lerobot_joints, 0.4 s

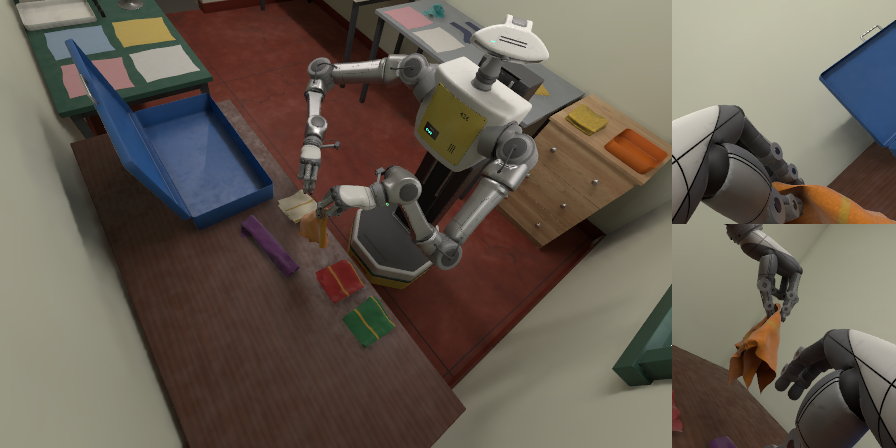R joints 40 61 -58 111 -30 -8 97, 636 -102 969, 48 52 -70, 48 52 71, 54, tips 13 16 134, 26 86 135, 7 86 135, -11 43 71. L joints 43 19 -24 118 11 -75 30, 709 60 1084, 56 -22 -80, -74 30 -60, 0, tips 16 -37 135, 27 -53 135, 7 -54 136, -11 -45 63. Torso joints 678. Base. Camera 1032 408 1776, -41 -36 -84, -80 58 14
{"right_j1.pos": 39.8, "right_j2.pos": 61.0, "right_j3.pos": -58.0, "right_j4.pos": 111.2, "right_j5.pos": -30.5, "right_j6.pos": -8.1, "right_j7.pos": 97.0, "right_grip.pos": 52, "right_thumb_x.pos": 12.9, "right_thumb_y.pos": 15.9, "right_thumb_z.pos": 133.8, "right_index_x.pos": 25.7, "right_index_y.pos": 85.8, "right_index_z.pos": 135.1, "right_middle_x.pos": 6.8, "right_middle_y.pos": 86.4, "right_middle_z.pos": 135.3, "right_ring_x.pos": -10.6, "right_ring_y.pos": 43.3, "right_ring_z.pos": 71.1, "left_j1.pos": 43.4, "left_j2.pos": 19.1, "left_j3.pos": -24.5, "left_j4.pos": 118.0, "left_j5.pos": 10.9, "left_j6.pos": -74.8, "left_j7.pos": 29.9, "left_grip.pos": 0, "left_thumb_x.pos": 16.2, "left_thumb_y.pos": -36.9, "left_thumb_z.pos": 134.8, "left_index_x.pos": 26.5, "left_index_y.pos": -52.6, "left_index_z.pos": 135.2, "left_middle_x.pos": 7.3, "left_middle_y.pos": -54.3, "left_middle_z.pos": 135.5, "left_ring_x.pos": -10.8, "left_ring_y.pos": -45.1, "left_ring_z.pos": 63.4, "t1.pos": 677.6, "forward.pos": 0.0, "left.pos": 0.0, "turn_left.pos": 0.0}

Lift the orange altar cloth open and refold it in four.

{"right_j1.pos": 40.4, "right_j2.pos": 60.9, "right_j3.pos": -57.7, "right_j4.pos": 110.1, "right_j5.pos": -29.8, "right_j6.pos": -6.3, "right_j7.pos": 97.0, "right_grip.pos": 52, "right_thumb_x.pos": 13.2, "right_thumb_y.pos": 15.6, "right_thumb_z.pos": 133.8, "right_index_x.pos": 25.6, "right_index_y.pos": 85.4, "right_index_z.pos": 135.1, "right_middle_x.pos": 6.8, "right_middle_y.pos": 86.5, "right_middle_z.pos": 135.3, "right_ring_x.pos": -10.6, "right_ring_y.pos": 44.0, "right_ring_z.pos": 70.7, "left_j1.pos": 44.7, "left_j2.pos": 19.4, "left_j3.pos": -23.9, "left_j4.pos": 117.8, "left_j5.pos": 12.1, "left_j6.pos": -76.0, "left_j7.pos": 29.9, "left_grip.pos": 0, "left_thumb_x.pos": 17.3, "left_thumb_y.pos": -45.0, "left_thumb_z.pos": 132.8, "left_index_x.pos": 24.4, "left_index_y.pos": -48.0, "left_index_z.pos": 133.4, "left_middle_x.pos": 6.7, "left_middle_y.pos": -50.3, "left_middle_z.pos": 133.6, "left_ring_x.pos": -10.8, "left_ring_y.pos": -45.1, "left_ring_z.pos": 63.3, "t1.pos": 677.6, "forward.pos": -0.1, "left.pos": -0.1, "turn_left.pos": 0.0}
